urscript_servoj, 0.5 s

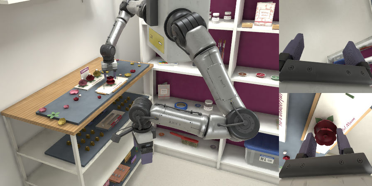R joints 25 88 -76 122 56 -50 -42, 250 -455 78, 0 0 -100, -100 4 0, 49. L joints -22 44 1 133 42 -101 28, 267 363 112, 0 0 -100, 0 -100 0, 94. Torso joints 548. Base. Camera 462 1119 742, -22 -87 -45, -96 27 -4
servoj([0.4405, 1.5443, -1.3209, 2.1285, 0.9753, -0.8719, -0.7277]) # right
rq_move(122) # right
servoj([-0.3773, 0.7720, 0.0234, 2.3134, 0.7329, -1.7622, 0.4869]) # left
rq_move(0) # left
set_torso([0.548])
set_base([0.000, 0.000, 0.0000])

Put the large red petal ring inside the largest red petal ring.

servoj([0.4291, 1.5210, -1.3276, 2.1014, 0.9576, -0.8599, -0.7227]) # right
set_base([0.000, 0.000, -0.0001])
